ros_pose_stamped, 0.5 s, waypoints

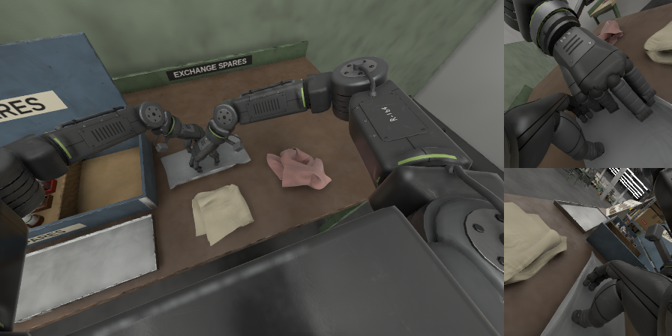R 479 -2 19, 0 0 -100, -7 100 0, 41, tips 13 13 105, 20 66 105, 5 66 105, -8 34 55, -18 32 50. L 557 9 17, 0 0 -100, -7 100 0, 41, tips 13 -13 105, 20 -66 106, 5 -66 105, -8 -34 55, -18 -33 50. Base. Head -20 58. Camera 120 -23 541, 49 -18 -85, -34 -94 0
right_pose: {position: {x: 0.4792, y: -0.0019, z: 0.0186}, orientation: {x: -0.034, y: 0.999, z: 0.000, w: 0.000}}
right_gripper: {position: 0.0407}
right_thumb: {thumb_x: 0.0128, thumb_y: 0.0129, thumb_z: 0.1048}
right_index: {index_x: 0.0199, index_y: 0.0661, index_z: 0.1054}
right_middle: {middle_x: 0.0052, middle_y: 0.0663, middle_z: 0.1050}
right_ring: {ring_x: -0.0082, ring_y: 0.0342, ring_z: 0.0553}
right_little: {little_x: -0.0177, little_y: 0.0325, little_z: 0.0501}
left_pose: {position: {x: 0.5569, y: 0.0087, z: 0.0168}, orientation: {x: 0.036, y: -0.999, z: 0.001, w: 0.001}}
left_gripper: {position: 0.0408}
left_thumb: {thumb_x: 0.0128, thumb_y: -0.0127, thumb_z: 0.1045}
left_index: {index_x: 0.0199, index_y: -0.0659, index_z: 0.1056}
left_middle: {middle_x: 0.0053, middle_y: -0.0663, middle_z: 0.1049}
left_ring: {ring_x: -0.0083, ring_y: -0.0341, ring_z: 0.0554}
left_little: {little_x: -0.0177, little_y: -0.0327, little_z: 0.0498}
base: {forward: 0.0000, left: 0.0000, turn_left: 0.000}
head: {pan: -0.346, tilt: 1.013}

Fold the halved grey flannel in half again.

right_pose: {position: {x: 0.4794, y: -0.0011, z: 0.0133}, orientation: {x: -0.034, y: 0.999, z: 0.000, w: 0.000}}
right_gripper: {position: 0.0406}
right_thumb: {thumb_x: 0.0128, thumb_y: 0.0130, thumb_z: 0.1044}
right_middle: {middle_x: 0.0053, middle_y: 0.0664, middle_z: 0.1051}
right_ring: {ring_x: -0.0084, ring_y: 0.0342, ring_z: 0.0546}
right_little: {little_x: -0.0172, little_y: 0.0326, little_z: 0.0494}
left_pose: {position: {x: 0.5569, y: 0.0084, z: 0.0114}, orientation: {x: 0.036, y: -0.999, z: 0.001, w: 0.001}}
left_gripper: {position: 0.0405}
left_thumb: {thumb_x: 0.0127, thumb_y: -0.0130, thumb_z: 0.1045}
left_index: {index_x: 0.0196, index_y: -0.0663, index_z: 0.1053}
left_middle: {middle_x: 0.0054, middle_y: -0.0669, middle_z: 0.1052}
left_ring: {ring_x: -0.0083, ring_y: -0.0341, ring_z: 0.0556}
left_little: {little_x: -0.0175, little_y: -0.0327, little_z: 0.0498}
base: {forward: -0.0001, left: 0.0001, turn_left: 0.000}
